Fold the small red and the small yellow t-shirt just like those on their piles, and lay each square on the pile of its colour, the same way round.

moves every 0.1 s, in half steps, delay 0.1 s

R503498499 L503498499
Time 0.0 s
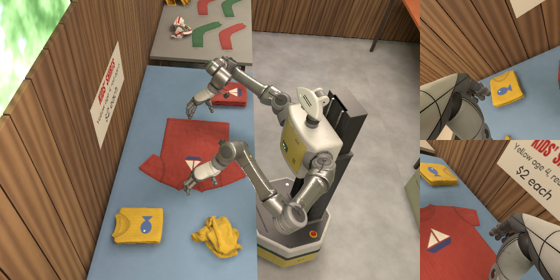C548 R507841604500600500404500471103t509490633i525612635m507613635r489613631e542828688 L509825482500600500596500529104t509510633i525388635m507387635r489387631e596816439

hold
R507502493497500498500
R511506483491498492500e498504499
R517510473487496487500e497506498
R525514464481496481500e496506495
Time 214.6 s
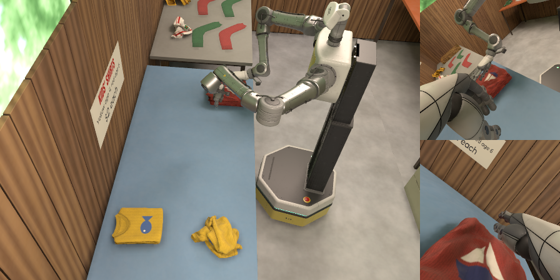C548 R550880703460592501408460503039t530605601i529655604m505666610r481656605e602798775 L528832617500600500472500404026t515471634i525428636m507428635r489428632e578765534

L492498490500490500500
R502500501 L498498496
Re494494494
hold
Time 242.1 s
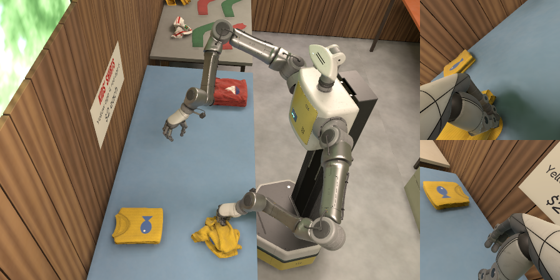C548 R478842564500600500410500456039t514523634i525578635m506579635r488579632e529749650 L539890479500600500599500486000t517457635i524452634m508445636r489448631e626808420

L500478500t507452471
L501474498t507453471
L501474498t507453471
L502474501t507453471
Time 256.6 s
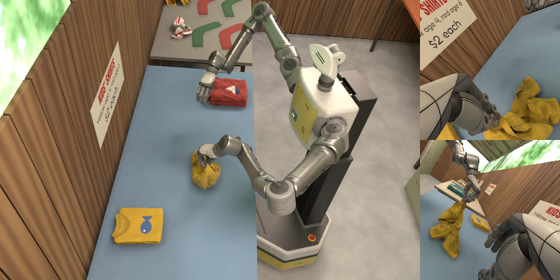C548 R512842631483590461465457417039t514523634i525578635m506579635r488579632e587760714 L517851527500600499585499447000t517456635i525450634m508445636r489449631e582783438

L502552449500494500500t507454472
L503552450500496500500t507454472
L502552449500496500500t507454472
L502552449499494502500t507454472
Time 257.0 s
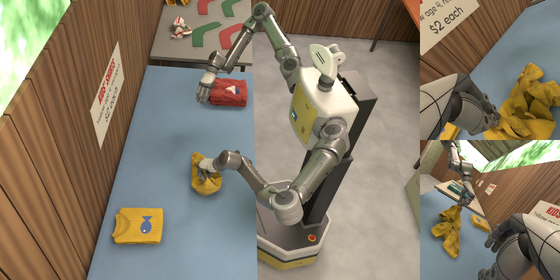C548 R512842631483590461465457417039t514523634i525578635m506579635r488579632e587760714 L516863516501600500587499451000t517456635i525450634m508445636r489449631e589790433

L503550450499494502500t507454472
L502550449500494500500t507454472
L502550449502494501500t507454472
L503550447502494501500t507454472
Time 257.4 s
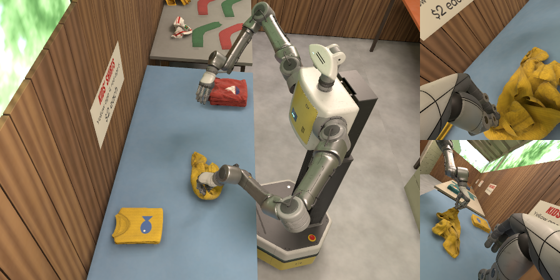C548 R512842631483590461465457417039t514523634i525578635m506579635r488579632e587760714 L516874505500600500589500455000t517456635i525450634m508445636r489449631e595797430

L503550447500494500500t507454472e520518491
L502548449500494500500t507454472
L503540454500494500500t507454472
L502532463499494502500t507454472
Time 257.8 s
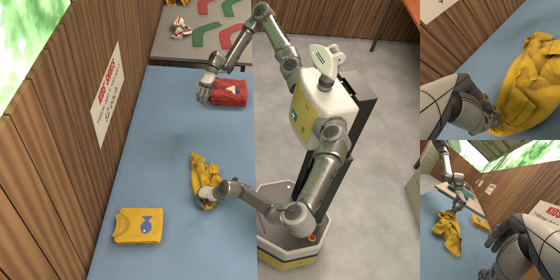C548 R512842631483590461465457417039t514523634i525578635m506579635r488579632e587760714 L516884495501600500591500458000t517456635i525450634m508445636r489449631e599800428

L501526472t507454472
L503518481500498500500t507454472
Lt507454472
Lt507454472
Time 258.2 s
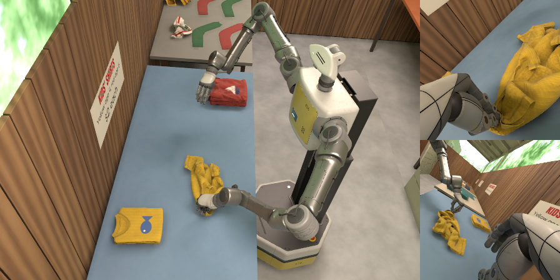C548 R512842631483590461465457417039t514523634i525578635m506579635r488579632e587760714 L516889490500600500592500461000t517456635i525450634m508445636r489449631e602803428

Lt507454472
Lt507454472
Lt507454472
Lt507454472
Lt507454472
L500500500t507454472
Lt507454472
Lt507454472
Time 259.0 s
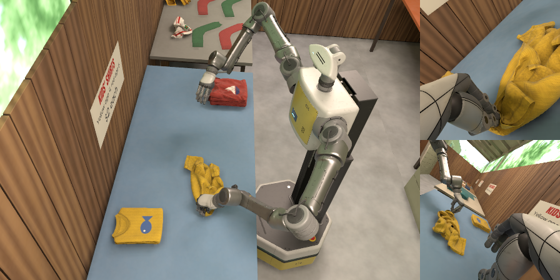C548 R512842631483590461465457417039t514523634i525578635m506579635r488579632e587760714 L516889490500600500592500461000t517456635i525450634m508445636r489449631e602803428

Lt507454472
Lt507454472
Lt507454472
Lt507454472
Lt507454472
Lt507454472
Lt507454472
Lt507454472
Lt505461478i494518490m498512493r500497501
Lt501485492i498500498m498498497r500490501
Lt498509499i500484501m499486500r500486500
Lt497517500i501480501m499485500r500483500
Lt497520501i501480501m499484501r500488499
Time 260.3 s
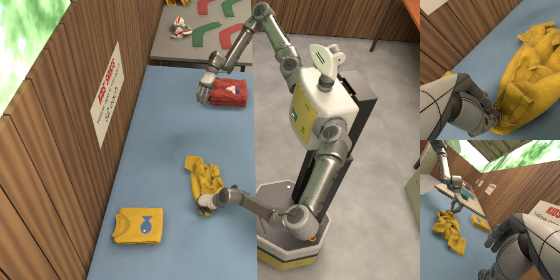C548 R512842631483590461465457417039t514523634i525578635m506579635r488579632e587760714 L516889490500600500592500461001t517457633i525442635m507437635r489438632e602803428

Lt498512501i500488500m499492500r500492500
Lt499503500i499496500m499498500
Li499500500r500498500
L504488498i500501500
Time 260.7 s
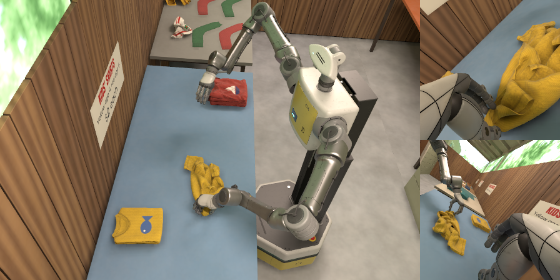C548 R512842631483590461465457417039t514523634i525578635m506579635r488579632e587760714 L516889490500600500592500461030t515473634i525426635m506426635r488428631e602803428

L503474495
L502470494501500503500
L503474495501498503500
L507474497502496504500
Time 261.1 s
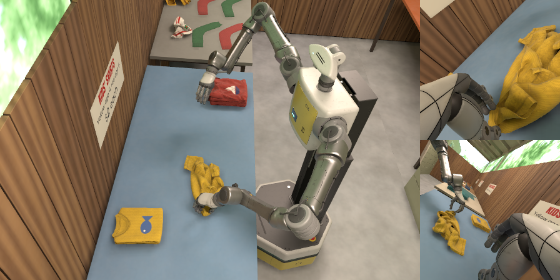C548 R512842631483590461465457417039t514523634i525578635m506579635r488579632e587760714 L516884489499600500592501461028t515472634i525427635m506427635r488427631e603800426

L507466497505496508500
L512460496506494513500
L518456497507490519500
L528468501508488521500
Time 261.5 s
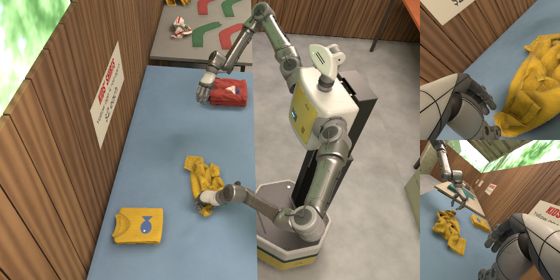C548 R511842631483590461465457417039t514523634i525578635m506579635r488579632e587760714 L518877489492600503593509465028t515472634i525427635m506427635r488427631e611801423

L536482506508488524500
L542492512509490527500
L548496518508490529500e573572504
L550498525508488529500
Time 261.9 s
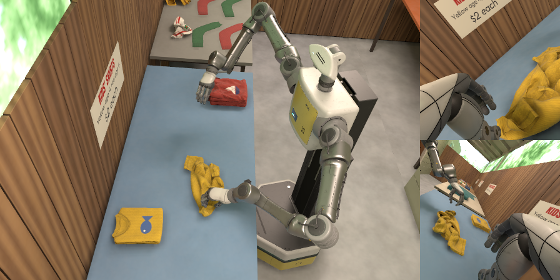C548 R512842631483590461465457417039t514523634i525578635m506579635r488579632e587760714 L523873491475597507593526473028t515472634i525427635m506427635r488427631e623810421

L550498530508488529500
L544500528506488528500
L537502528506488528500
L529504525506488528500e559584545
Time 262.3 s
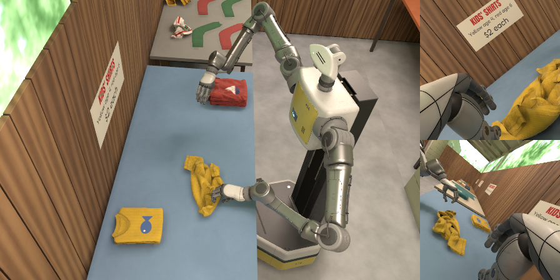C548 R512842631483590461465457417039t514523634i525578635m506579635r488579632e586760714 L533871497453588508586548484028t515472634i525427635m506427635r488427631e642832428

L519508522505488529500e554582553
L510514518503488525500
L505522515502490523500
L502522511503492518500
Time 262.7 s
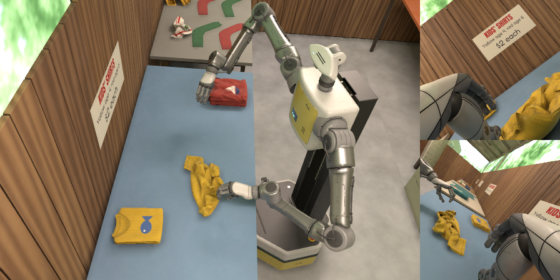C548 R512842631483590461465457417039t514523634i525578635m506579635r488579632e586760714 L536873501437578506577563492028t515472634i525427635m506427635r488427631e650844436

L503518507501496513500
L502512504500498507500
hold
hold
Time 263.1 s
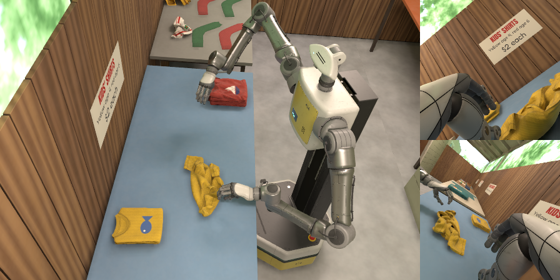C548 R512842631483590461465457417039t514523634i525578635m506579635r488579632e586760714 L536876503430571504571571496028t515472634i525427635m506427635r488427631e656853444

hold
L498506499500500496500
L494516501500500493500
L492518502499500490500
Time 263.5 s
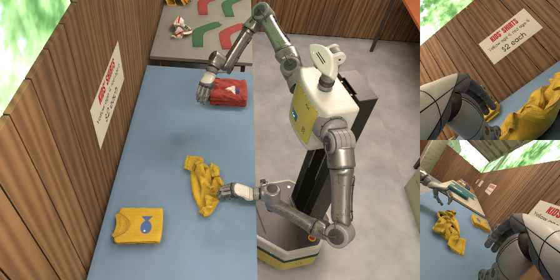C548 R512842631483590461465457417039t514523634i525578635m506579635r488579632e586760714 L535878503431572504572569496028t515472634i525427635m506427635r488427631e655853444

L492516502499500490500
L491516499498500492500
R503498499 L491516499500500493500
L490516501500500493500
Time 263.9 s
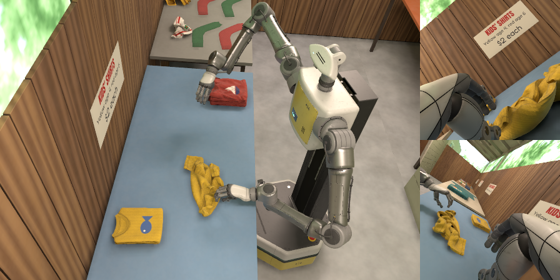C548 R511842631483590461465457417039t514523634i525578635m506579635r488579632e586760714 L533882503436577503577564495028t515472634i525427635m506427635r488427631e651853444

L488516500500500493500
L487514499500500493500
L486512500500500493500
L483510501e471496498
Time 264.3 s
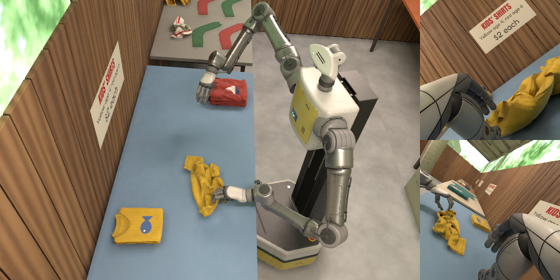C548 R512842631483590461465457417039t514523634i525578635m506579635r488579632e586760714 L530886504440580503580560495028t515472634i525427635m506427635r488427631e647853444

L484506499500500496500e473496497
L491500499e482498498
hold
L501498498
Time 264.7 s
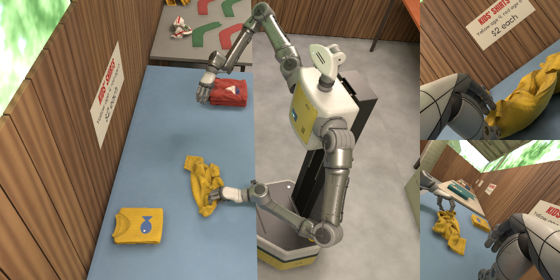C548 R511842631483590461465457417039t514523634i525578635m506579635r488579632e587760714 L527887504443582503582557495028t515472634i525427635m506427635r488427631e643853443

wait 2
L503498499m500501500
Lt500497500i500503500m500504500r500504500
Lt501496500i500504500m500505500r500505500
Li500504500m500505500
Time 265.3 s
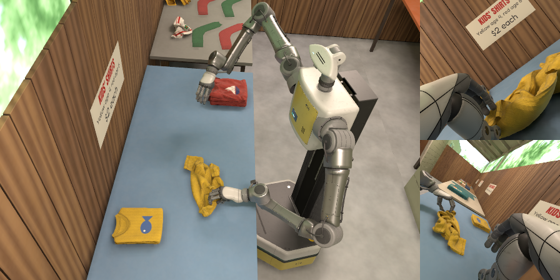C548 R511842631483590461465457417039t514523634i525578635m506579635r488579632e587760714 L527887504443582503582557495025t515470634i525428635m506429636r488429631e643853444

Lt501496500i500504500m500505500r500505500
Li500504500m500505500r500505500
Lt500497500i500504500m500505499r500505500
Lt500497500i500505500m500506499r500505500
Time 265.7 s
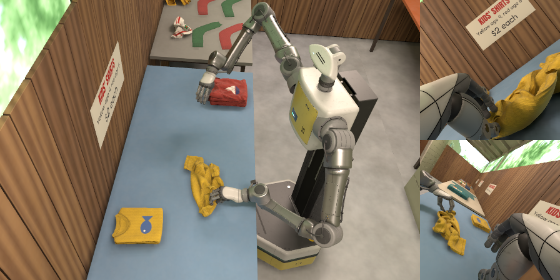C548 R512842631483590461465457417039t514523634i525578635m506579635r488579632e587760714 L527887504443582503582557495015t516466634i525434635m506436636r488435631e643853444

Lt501497500i500505500m500505500r500505500
Lt501497500i500505500m500504500r500505500
Lt501496500i500505500m500504500r500505500
Li500505500m500505500r500505500
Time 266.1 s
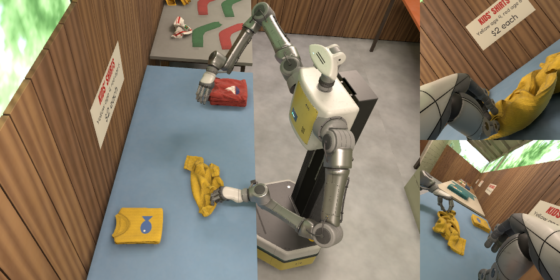C548 R512842631483590461465457417039t514523634i525578635m506579635r488579632e587760714 L527887504443582503582557495006t516463634i525439635m506441635r489441631e643853444

Lt501496500i500505500r500505500
Lt501496500i500505500m500505500r500505500
Li500506499m500504500r500504500
Lt501495500
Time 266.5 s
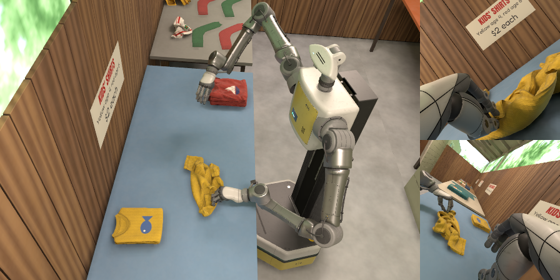C548 R512842631483590461465457417039t514523634i525578635m506579635r488579632e587760714 L527887504443582503582557495000t517460635i526445636m506447636r488447632e643853444

Lt501494500
Lt501493500
Lt501487496i497506498m500505498
Lt504470487i495517493m499510495
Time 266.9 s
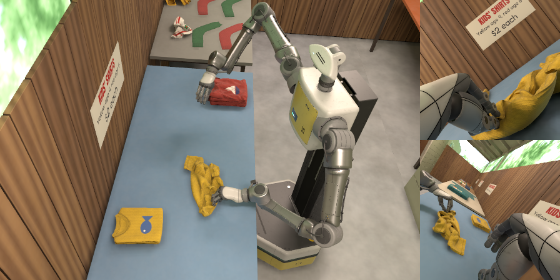C548 R512842631483590461465457417039t514523634i525578635m506579635r488579632e587760714 L527887504443582503582557495000t517459636i526446636m506447636r489449631e643853444

Lt506455474i492526486m499514491
Lt507453471i493529484m498514491
Lt507455472
Lt506457473m500507496
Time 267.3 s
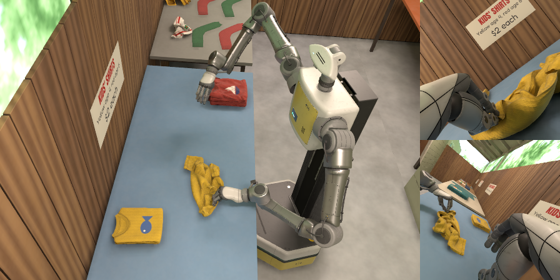C548 R512842631483590461465457417039t514523634i525578635m506579635r488579632e587760714 L527887504443582503582557495000t518452633i526444636m506457631r489449631e643853443

Lt506459474
Lt506459474
Lt506459474
Lt506459474i490530484
L503494499t506459474
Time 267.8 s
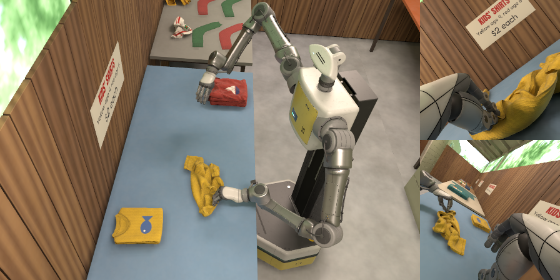C548 R512842631483590461465457417039t514523634i525578635m506579635r488579632e587760714 L527887504443582503582557495000t518452633i527444636m505459630r489449631e643853443

L504488498t506459474
L507482497499502497500t506460474
L508478495499504497500t506460474
L510474495500506496500t506460474
